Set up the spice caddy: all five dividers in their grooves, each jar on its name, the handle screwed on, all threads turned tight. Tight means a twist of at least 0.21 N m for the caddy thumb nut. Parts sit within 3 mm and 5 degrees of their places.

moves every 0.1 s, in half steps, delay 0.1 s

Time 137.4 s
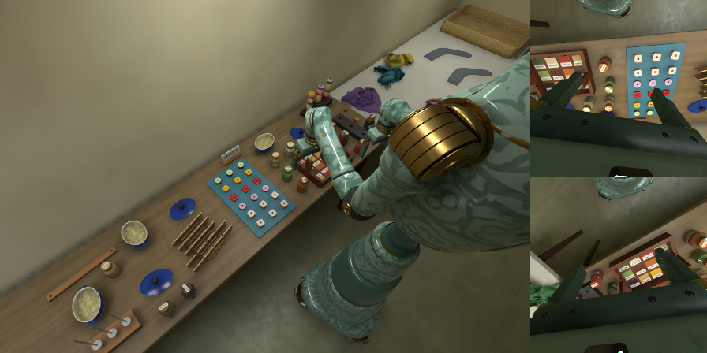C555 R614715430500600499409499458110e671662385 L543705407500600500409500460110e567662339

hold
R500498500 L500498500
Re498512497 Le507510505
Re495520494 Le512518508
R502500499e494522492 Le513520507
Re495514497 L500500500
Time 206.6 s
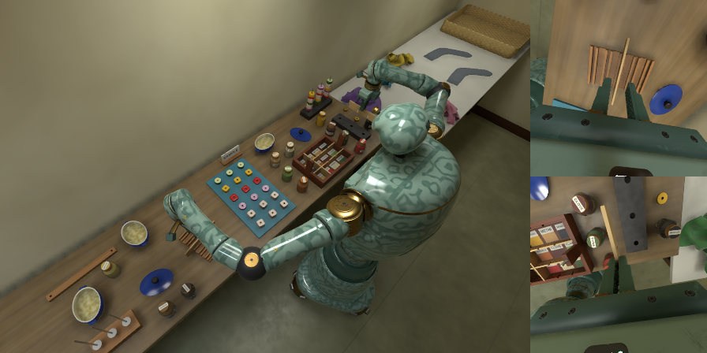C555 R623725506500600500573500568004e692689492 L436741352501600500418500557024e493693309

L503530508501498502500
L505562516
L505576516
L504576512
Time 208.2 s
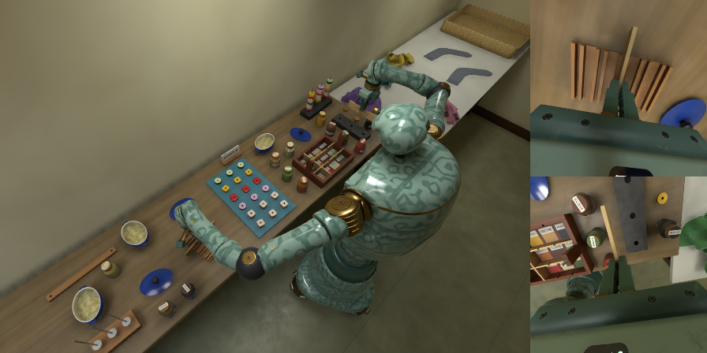C555 R623725506500600500573500568004e692689492 L437764356499600501417499556004e493699310

L500434500
L502410499
L505400503500502500500
L525410521499510498500
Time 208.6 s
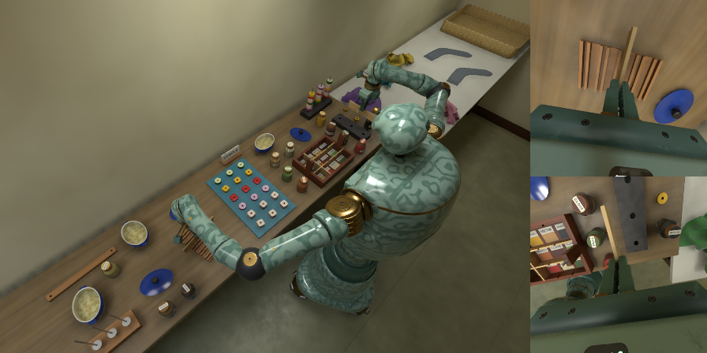C555 R623725506500600500573500568004e692689492 L437748356499600501417498556004e493694309

L548426538499518498500
L568454551500524500500
L580480559500528500500
L584492564500530497500
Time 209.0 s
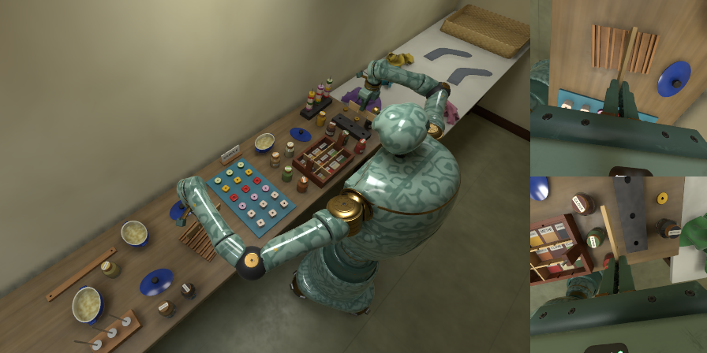C555 R623725506500600500573500568004e692689492 L449735365498600501427498568004e493692308

L585492565500532497500
L587492564500532497500
L588492566500530497500e487498528
L588494566500530497500
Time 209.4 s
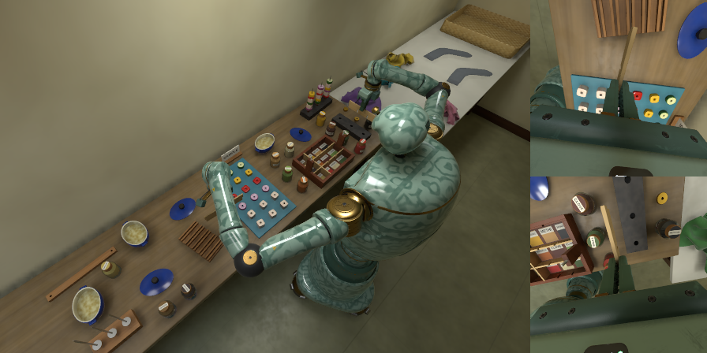C555 R623725506500600500573500568004e692689492 L467733379499600501445499583004e491692313

L588492566500532497500
L587492564500532497500
L587492564502532499500
L585492563500530500500
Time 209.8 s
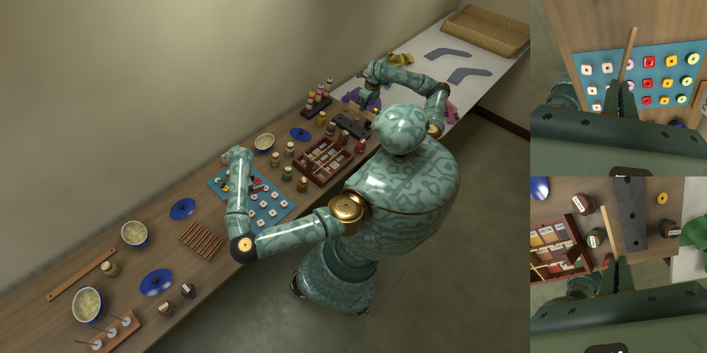C555 R623725506500600500573500568004e692689492 L483732392499600501463499593004e488693321

L585492563499530498500
L584492564500532497500
L584492564502532499500
L584492561502530499500
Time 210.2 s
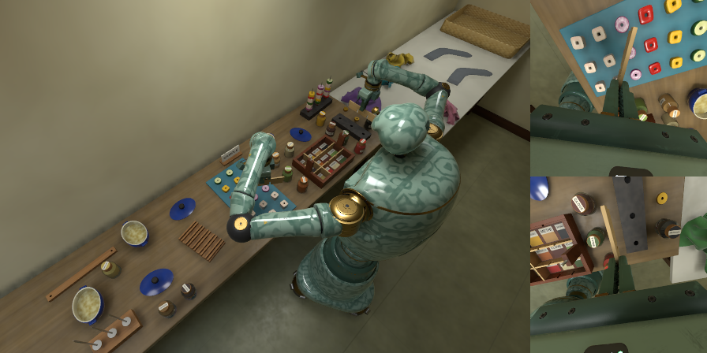C555 R623725506500600500573500568004e692689492 L501730406500600500486500599004e485693338

L585490563502530499500
L584490564502530499500
L582492562502530499500
L582492562502530499500e529502597
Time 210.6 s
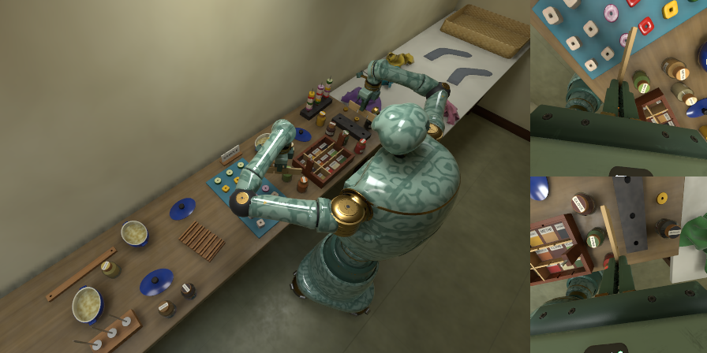C555 R623725506500600500573500568004e692689492 L522728422500600500512500599004e487690364

L582490562500530500500e537502598
L582490562500530500500
L584492564502530499500
L584494564502530499500
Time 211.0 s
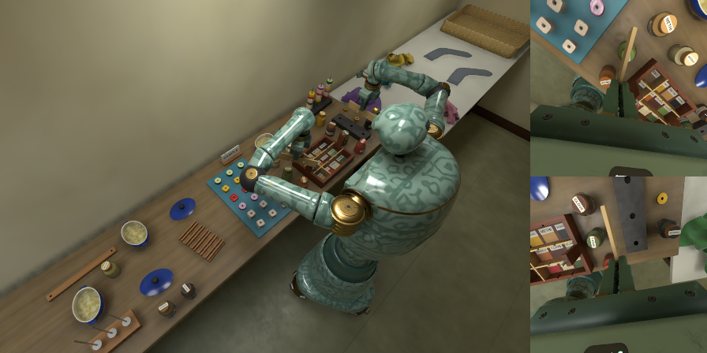C555 R623725506500600500573500568004e692689492 L541726436500600500535501594004e497690386

L582496562502530499500
L581506561503530500500e567520575
L580518562503530500500e572536568
L578530560502530499500
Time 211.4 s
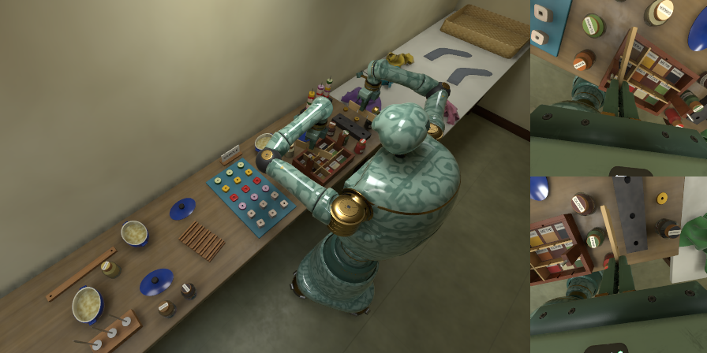C555 R623725506500600500573500568004e692689492 L557727449500600500553501585004e508691399

L576540557502528499500
L565556550504524499500
L554568542503518498500
L531570524502510499500e545574505
